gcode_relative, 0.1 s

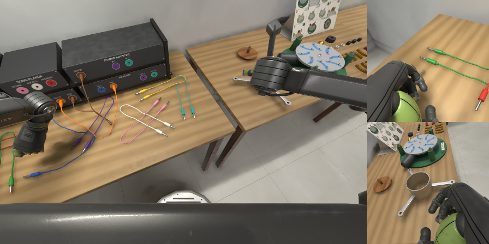R 523 -242 269, 71 23 -67, 17 -97 -17, 14, tips 17 27 106, 17 68 108, 6 44 74, -10 40 66, -22 39 59. L 333 583 82, 19 46 -87, 97 -25 7, 14, tips 17 -26 107, 17 -68 108, 7 -44 74, -10 -40 66, -21 -39 59. Base. Head 0 58. Camera 91 1 642, 52 0 -85, 0 -100 0

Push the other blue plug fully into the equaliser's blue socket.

T1 G91 G1 X0.0 Y0.0 Z0.0 A0.0 B0.0 C0.0 S14.3
T2 G91 G1 X-20.2 Y-3.0 Z-10.2 A0.5 B0.7 C6.3 S14.4
